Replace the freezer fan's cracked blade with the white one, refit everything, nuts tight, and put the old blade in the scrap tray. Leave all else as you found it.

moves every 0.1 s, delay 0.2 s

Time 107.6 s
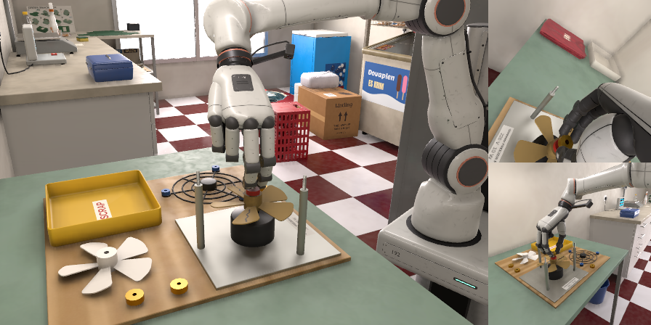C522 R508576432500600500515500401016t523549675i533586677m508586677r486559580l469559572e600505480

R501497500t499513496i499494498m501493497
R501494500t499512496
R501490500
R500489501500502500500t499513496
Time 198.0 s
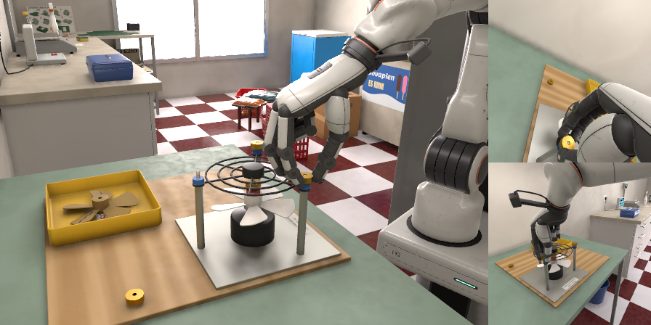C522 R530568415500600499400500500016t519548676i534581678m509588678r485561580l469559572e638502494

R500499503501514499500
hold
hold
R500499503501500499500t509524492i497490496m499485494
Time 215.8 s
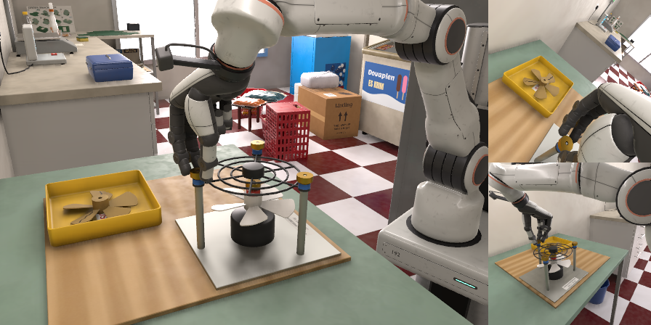C522 R484567420500600501451499587021t516545677i535587678m508589679r486560580l469559572e589515455

R503465506500492500500t504484500i500517500m500515500r500498505l501497507
R506466512500486500500t503483500i500518501m501516500r500498509l501499504
R510471521500480500500t502483500i500518501m501517500l501498507
R515478529499476500500t501486500i500514500m500513500r500499506l501499506
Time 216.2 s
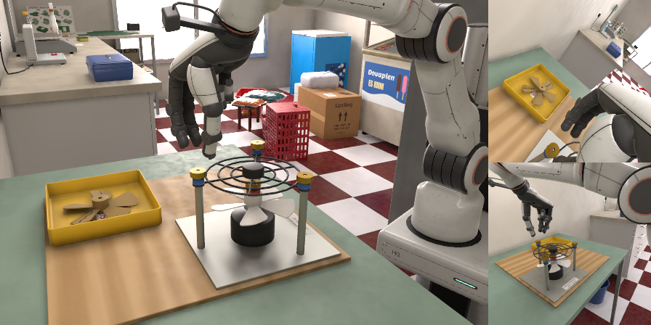C522 R485554422500600501444499583047t520532677i534601678m508601678r486558585l469557577e589515455

R519485535499475500500i500508500l501498504
R521490539499475501500r500500502l500500502
R522492540499476501500l500500501
R521493539500476501500r500500501
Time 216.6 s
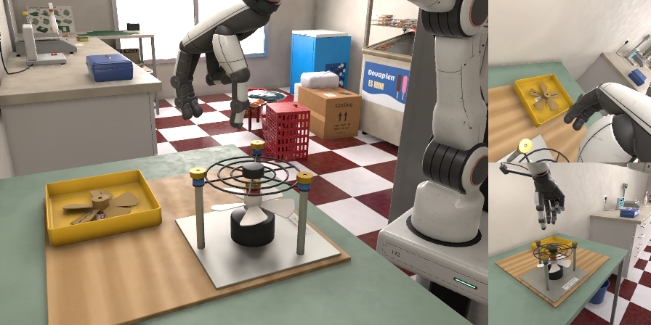C522 R492546434501600500418500558079t521516677i534617678m509616678r486557592l470555583e605505470

R518494533500478501500
R513496523500482501500
R507497513500487500500
R503499505500494500500
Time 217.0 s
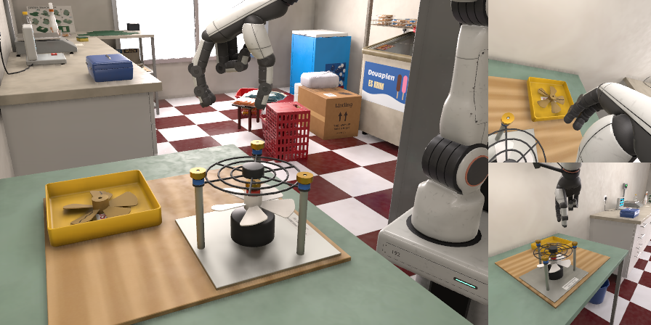C522 R500543449500600500404500526080t521516677i534617678m508617678r486557594l470555584e626501483

hold
hold
hold
hold
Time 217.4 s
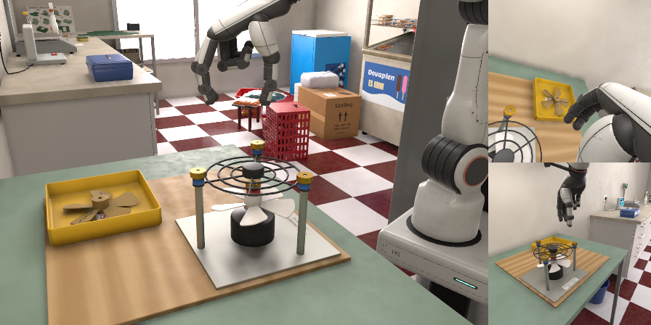C522 R501543451500600500402500518080t521516677i534617678m508617678r486557594l470555584e630501485

hold
R499500501
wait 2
R501500500
hold
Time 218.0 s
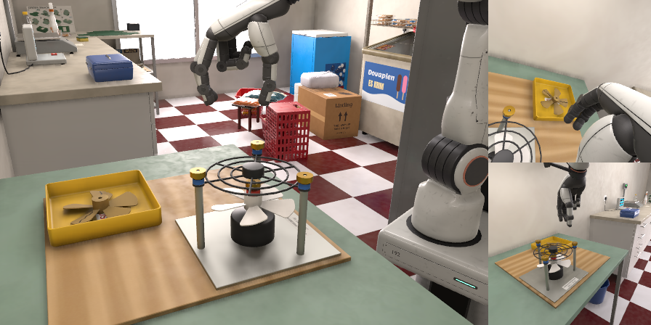C522 R501543452500600500402500518080t521516677i534617678m508617678r486557594l470555584e630501485

hold
hold
hold
hold
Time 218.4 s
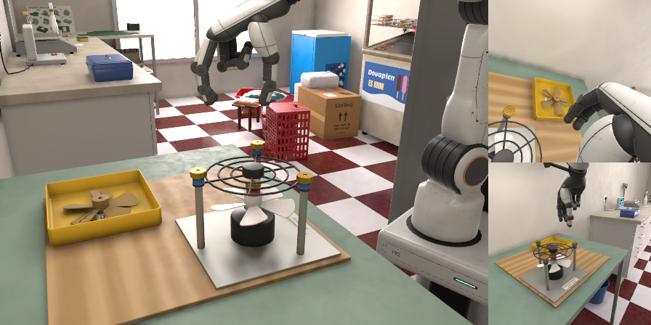C522 R501543451500600500402500518080t521516677i534617678m508617678r486557594l470555584e630501485

hold
hold
hold
hold
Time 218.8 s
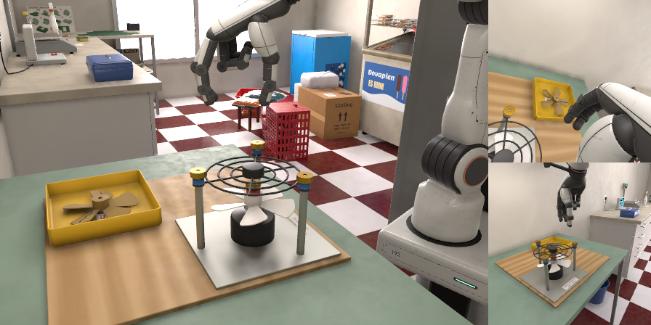C522 R501543451500600500402500518080t521516677i534617678m508617678r486557594l470555584e630501485

done
